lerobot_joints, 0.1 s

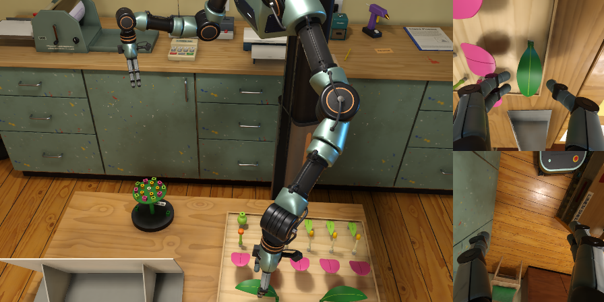R joints 13 16 93 16 -106 -89, 481 -329 244, 0 0 -100, 0 100 0, 126, tips 0 -75 146, 12 74 147, -12 74 147. L joints -18 55 57 77 -52 -148, 272 651 110, 12 -5 -99, 36 93 0, 59, tips 0 39 146, 12 -37 147, -12 -37 147. Torso joints 945. Base. Camera 557 1300 1111, -22 -75 -62, -96 28 0
{"right_j1.pos": 12.8, "right_j2.pos": 16.1, "right_j3.pos": 93.0, "right_j4.pos": 16.4, "right_j5.pos": -105.7, "right_j6.pos": -89.1, "right_grip.pos": 100, "right_thumb_x.pos": 0.0, "right_thumb_y.pos": -74.9, "right_thumb_z.pos": 145.6, "right_index_x.pos": 11.5, "right_index_y.pos": 73.6, "right_index_z.pos": 146.7, "right_middle_x.pos": -11.5, "right_middle_y.pos": 73.6, "right_middle_z.pos": 146.7, "left_j1.pos": -17.9, "left_j2.pos": 54.6, "left_j3.pos": 56.6, "left_j4.pos": 77.3, "left_j5.pos": -51.6, "left_j6.pos": -148.3, "left_grip.pos": 47, "left_thumb_x.pos": 0.0, "left_thumb_y.pos": 38.5, "left_thumb_z.pos": 145.7, "left_index_x.pos": 11.5, "left_index_y.pos": -37.2, "left_index_z.pos": 146.8, "left_middle_x.pos": -11.5, "left_middle_y.pos": -37.2, "left_middle_z.pos": 146.8, "t1.pos": 945.0, "forward.pos": 0.0, "left.pos": 0.0, "turn_left.pos": 0.0}

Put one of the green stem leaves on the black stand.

{"right_j1.pos": 12.8, "right_j2.pos": 16.1, "right_j3.pos": 93.0, "right_j4.pos": 16.4, "right_j5.pos": -105.7, "right_j6.pos": -89.1, "right_grip.pos": 100, "right_thumb_x.pos": 0.0, "right_thumb_y.pos": -74.9, "right_thumb_z.pos": 145.6, "right_index_x.pos": 11.5, "right_index_y.pos": 73.6, "right_index_z.pos": 146.8, "right_middle_x.pos": -11.5, "right_middle_y.pos": 73.6, "right_middle_z.pos": 146.8, "left_j1.pos": -17.9, "left_j2.pos": 54.6, "left_j3.pos": 56.7, "left_j4.pos": 77.2, "left_j5.pos": -51.6, "left_j6.pos": -148.2, "left_grip.pos": 47, "left_thumb_x.pos": 0.0, "left_thumb_y.pos": 38.3, "left_thumb_z.pos": 145.6, "left_index_x.pos": 11.5, "left_index_y.pos": -37.9, "left_index_z.pos": 146.9, "left_middle_x.pos": -11.5, "left_middle_y.pos": -37.9, "left_middle_z.pos": 146.9, "t1.pos": 945.0, "forward.pos": 0.0, "left.pos": 0.0, "turn_left.pos": 0.0}
